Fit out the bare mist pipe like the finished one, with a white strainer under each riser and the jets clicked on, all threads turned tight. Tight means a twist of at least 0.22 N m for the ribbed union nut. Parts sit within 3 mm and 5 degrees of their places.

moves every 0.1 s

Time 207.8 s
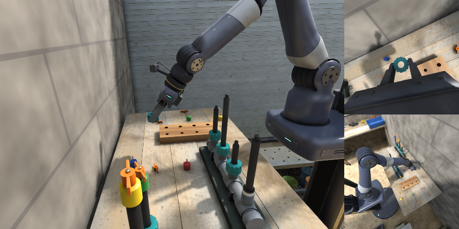C523 R481568398444583503505500600037e576463411

R521477443500493500500
R523476445500492500500
R528477445499492499500
R532477449499492499500
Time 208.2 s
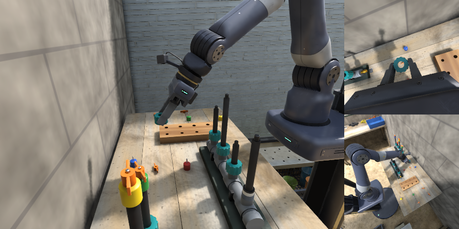C523 R490558373445583497494500600037e585459404

R536477452500492500500
R541477456500492500500
R544477459500493500500
R547476461499493500500
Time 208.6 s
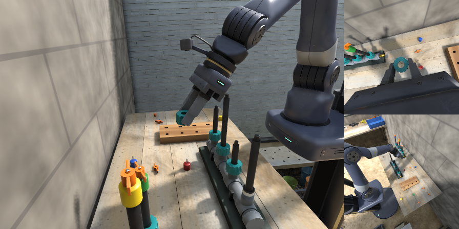C523 R506548352445583491483499598037e597455401

R548478463499493500500
R548479464500494499500
R546481465500495499500
R540490470500496500500
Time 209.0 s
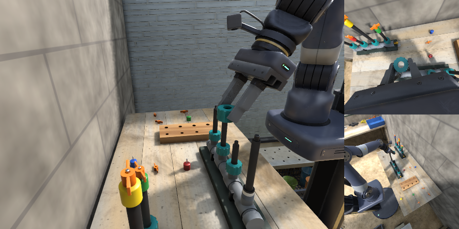C523 R526539335446583486474499597037e607452401

R533499476500496500500
R520507485
R509510494
R502507500
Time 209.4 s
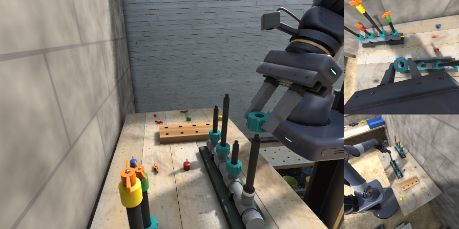C523 R536541327447583485471499596037e609452398

hold
R500499501
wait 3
R500499502
R499499502
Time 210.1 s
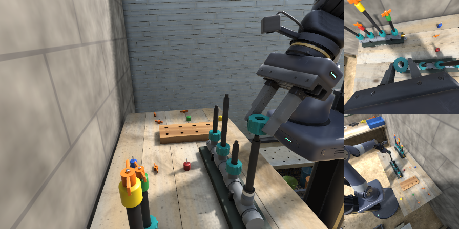C523 R536542327447583484471499596037e609452398

hold
hold
hold
R501505501
R501511501
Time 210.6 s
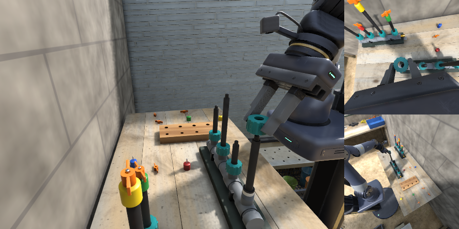C523 R536543327447583484471499596037e609452398

R501516501499500500500
R500518502
R500516502
R500513501
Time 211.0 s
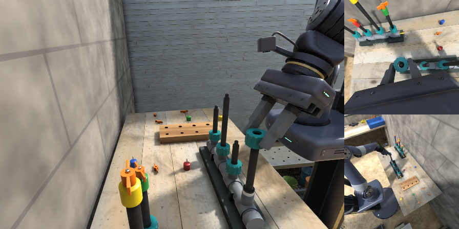C523 R536550327447583484471500596037e607453395

R501508501
R500504501
R500501501
hold
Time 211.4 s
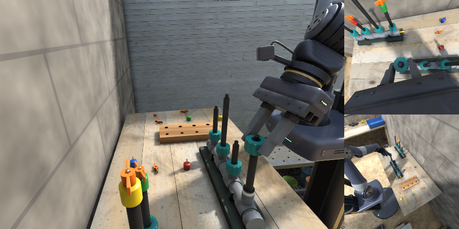C523 R536553327447583484471500596037e606454394

hold
R500506502
R500514502
R500525501
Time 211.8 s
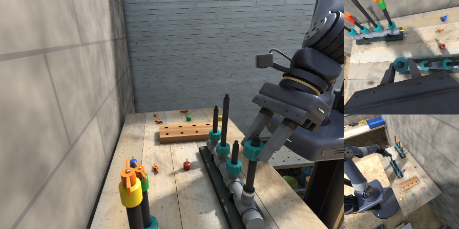C523 R536557327447583484471500596037e605455393

R501532501
R501533501
R501531502
R501527501
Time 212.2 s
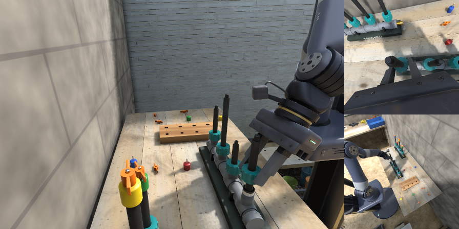C523 R536571328447583484471500596037e601459386

R500523501
R500518501
R501513502
R501509501
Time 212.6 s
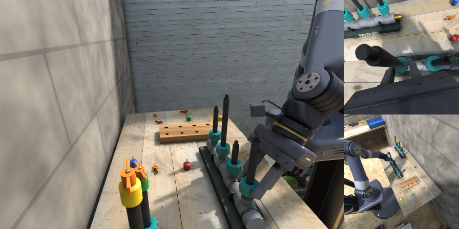C523 R536579328447583484471500596037e597462381

R500504501
R500501501
hold
R500500501
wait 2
R500499501500504500500
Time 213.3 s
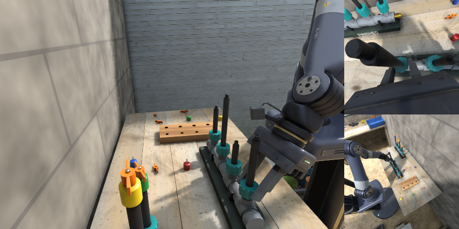C523 R536579328447583484471500596037e597463380

R499499501500510500500
R499499502500520500500
R499499502500528500500
R499499503500535500500
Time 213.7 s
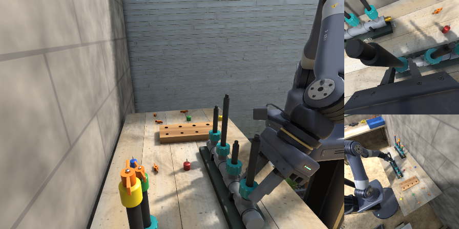C523 R536580328444583499497499600037e597465376

R499499503500540500500
R499499503500542500500
R499499503500542500500
R499499503500542500500
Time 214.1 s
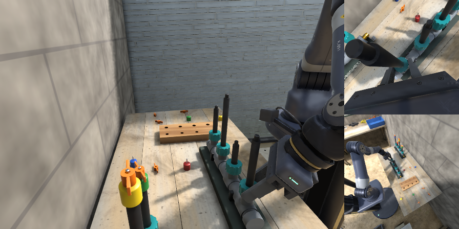C523 R536580328454583531555499584037e595474366

R500499503500542500500
R500499503500542500500
R500499503500541500500
R500499503500541500500
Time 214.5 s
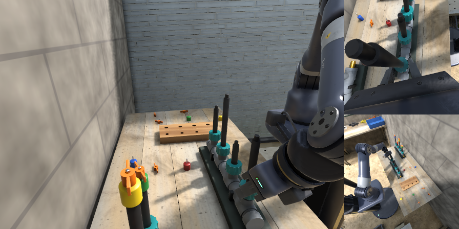C523 R536580329480583553593499536036e587485359

R501499503500541500500
R501499503500542500500
R501499502500542500500
R501499502500542500500
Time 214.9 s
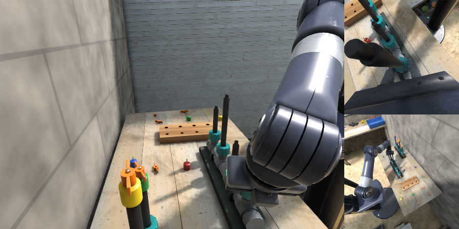C523 R537580329514583554597500475036e577496358

R501499502500542500500
R501499502500542500500
R501499501500542500500
R501499501500541500500
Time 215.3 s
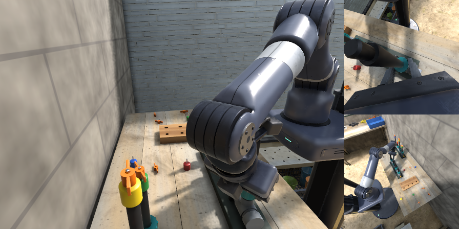C523 R538580328543583536564500423036e568499364

R501499501500541500500
R501499501500542500500
R501499501500541500500
R501499500500538500500
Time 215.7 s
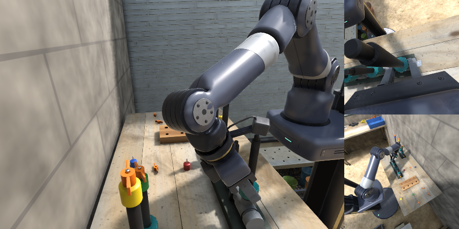C523 R538580328556583505508500400036e564492373

R501499500500533500500
R501499501500524500500
R501499501500514500512
R501499501500503500500
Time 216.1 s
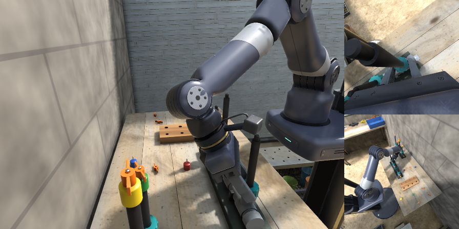C523 R538580328554583485472501404037e565486379

R501499502500493500500
R500499502500482500500
R501499502500472500500
R501499502500463500500
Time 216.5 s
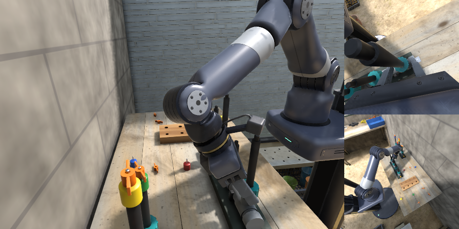C523 R538580328556583498495501400048e564490375

R500499503500456500500
R500499503500452500500
R500499503500451500500
R500499503500451500500
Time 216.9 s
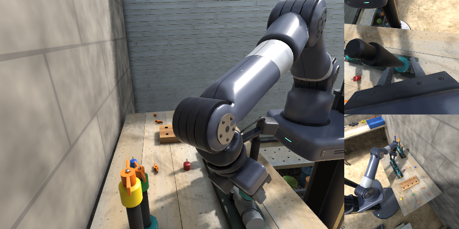C523 R537580329545583534560500420048e568499364

R499499502500451500500
R499499502500450500500
R499499502500451500500
R499499501500451500500
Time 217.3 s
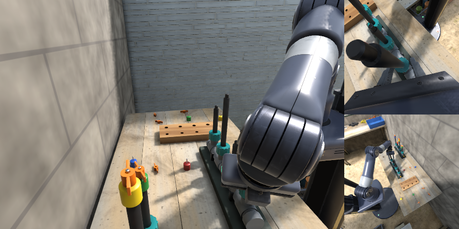C523 R537580329511583555598500482048e578495358

R499499501500450500500
R499499500500450500500
R499499500499451500500
R499499500499451500500
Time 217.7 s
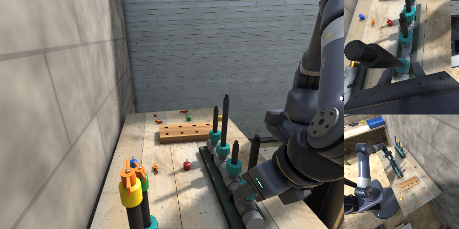C523 R536580329471583548585499553048e589482361

R499498500500454500500
R500499499500460500500
R500500499499467500500
R501499500499478500500
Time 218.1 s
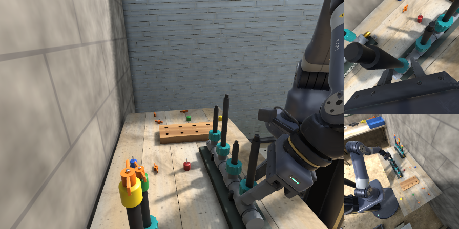C523 R536580328449583522538499592048e596471369

R500499501500488500480
R500500500500499500500
R500500501500509500500
R501500502500520500500
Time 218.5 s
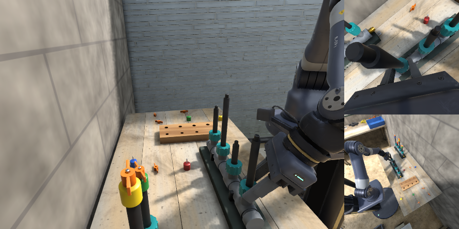C523 R536580328448583520534499594037e596470369

R501500502500529500500
R501500503500536500500
R501500503500541500490
R501500502500543500500
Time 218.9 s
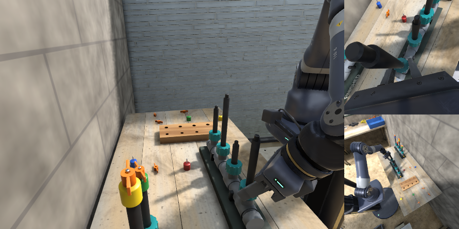C523 R536580329464583543576499566036e591479363

R501500502500542500500
R501500502500542500500
R501500502500542500500
R501500501500542500500
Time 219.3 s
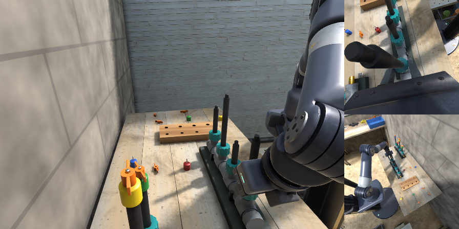C523 R537580329496583556600499508036e582491358

R501500501500542500500
R501500501500542500500
R501500501500543500500
R501500500500543500500
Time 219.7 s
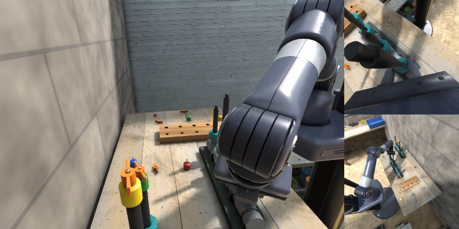C523 R537580329529582548585500448036e572499360

R501500500500542500500
R501500500500542500500
R500500500500542500500
R500500500500542500500
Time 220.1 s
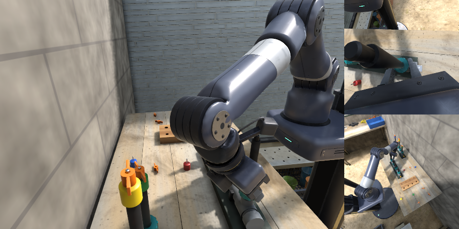C523 R538580328552582522539500408036e566497368

R500500500500542500500
R500500500500539500500
R499500500500534500500
R499500501500525500500
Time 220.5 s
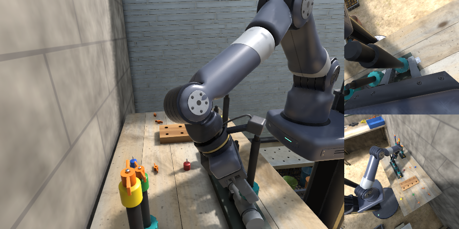C523 R538580328556583491483501401036e565488377

R499500501500515500500
R499500501500507500500
R499500501500503500500
hold
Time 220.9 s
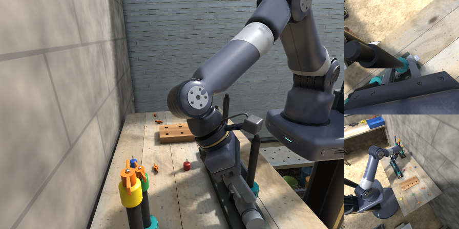C523 R538580327554583483470501405036e565486379

hold
R500499501500500500500
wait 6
R501499501
R500499501500499500513
R500499502500495500500
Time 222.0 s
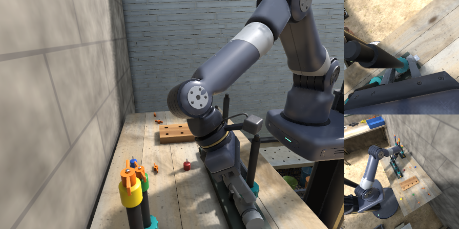C523 R538580327554582484470501405039e565486379

R500500502500490500500
R501500502500481500500
R501500502500472500500
R500499503500462500500
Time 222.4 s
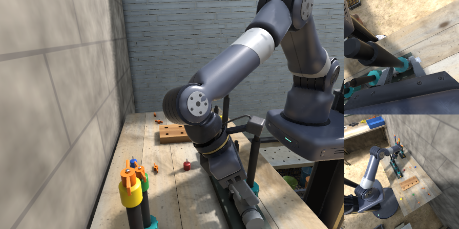C523 R538580328557582499497501400049e564491374

R500499503500455500500
R501499503500453500500
R500499503500451500500
R499499502500451500500
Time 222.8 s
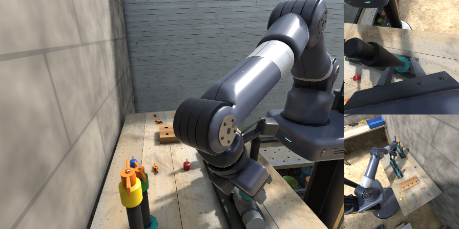C523 R537580329544582535562500421049e568499364

R500500502500451500500
R500499502500451500500
R499499502500451500500
R498499501499450500500
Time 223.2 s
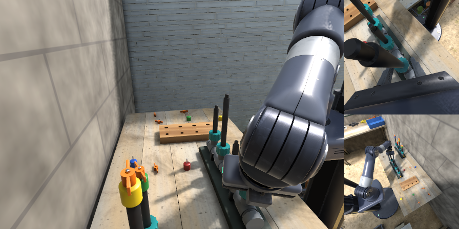C523 R537580329510582556599500484049e578495358

R498499501499450500500
R499498500500451500500
R499499500500451500500
R499499500500451500500
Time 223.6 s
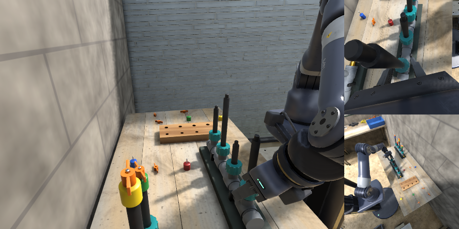C523 R536580329470583547583499555049e589482361

R500499500500454500500
R500499499499461500500
R500499499499469500500
R500499500500479500500
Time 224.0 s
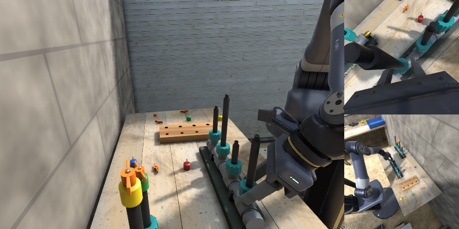C523 R536580328449583522538499593049e596471369

R501500500500489500479
R500500501499499500500
R500499501499509500500
R500499502500521500500
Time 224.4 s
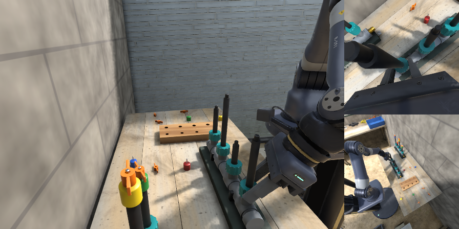C523 R536580328448583519534500594037e596470369

R501499502500531500500
R501499503500537500500
R501499503500540500500
R501499503500543500500
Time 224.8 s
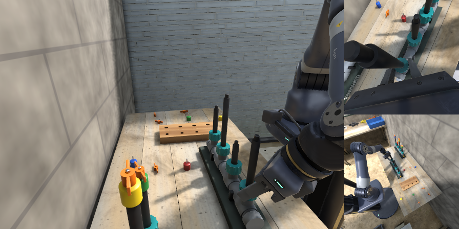C523 R536580329464583543576500565036e591479362

R501499502500543500500
R501499502500542500500
R501499502500542500500
R502499502500543500500
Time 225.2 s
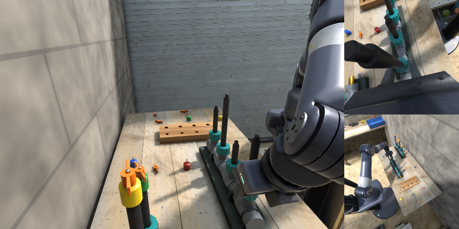C523 R537580329496583556600500508036e582491358

R502499501500543500500
R502499501500543500500
R501499501500543500500
R501499501500542500500
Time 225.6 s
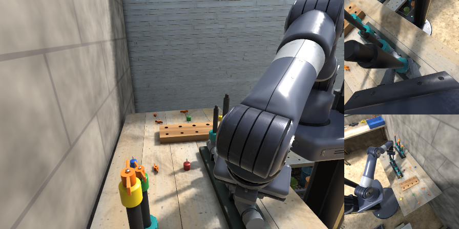C523 R537580329530583548585500447036e572499360

R501499500500542500500
R501499500500543500500
R501499500500542500500
R501499500500542500500
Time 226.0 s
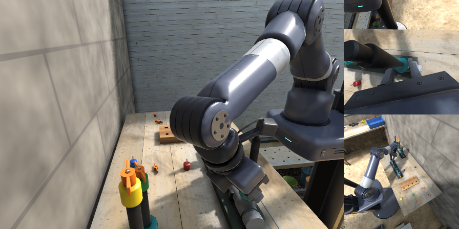C523 R538580328552583522538500407036e566497368

R500499500500542500500
R500499500500539500500
R500499500500533500500
R500499501500524500500
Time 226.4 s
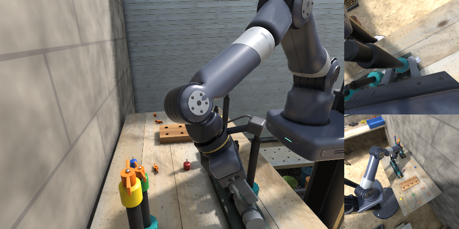C523 R538580328555583491482501402036e565488377

R500499501500514500513
R500499501500502500500
R500499502500492500500
R501499502500481500500
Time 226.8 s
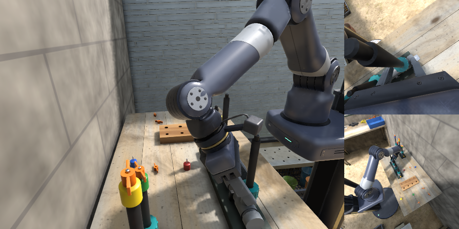C523 R538580328555583487476501403049e565487378

R501499502500472500500
R501499502500462500500
R501500503500455500500
R500500503500452500500
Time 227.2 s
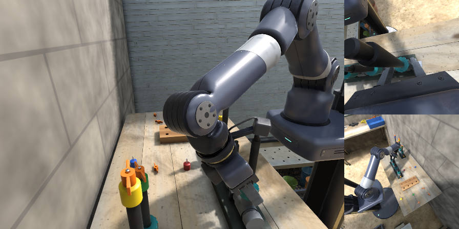C523 R538580328554583517530500405049e565496369

R500499503500451500500
R500499502500451500500
R499499502500451500500
R499499502500451500500
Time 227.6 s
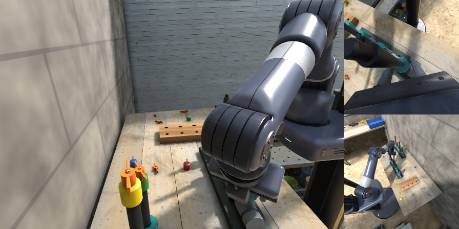C523 R537580329529583548586500449049e572499360

R499499502500450500500
R499499501500450500500
R498499500500451500500
R498498500500451500500
